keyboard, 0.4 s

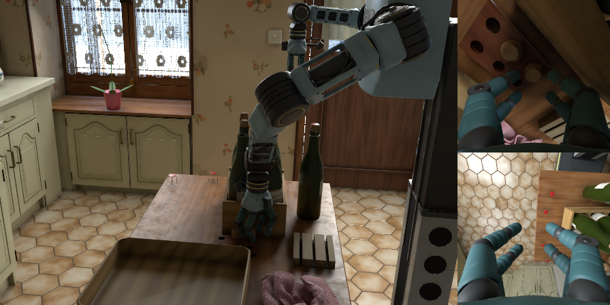R 240 331 1716, 0 100 0, -7 0 -100, 33, tips 19 -25 131, 19 25 131, -19 25 131, -19 -25 131. L 85 676 1206, 0 100 0, 77 0 64, 38, tips 19 27 131, 19 -27 131, -19 -27 131, -19 27 131. Base. Camera 724, 0 34 94, 100 -1 0

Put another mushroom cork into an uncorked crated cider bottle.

R> x1 L> f7 x1
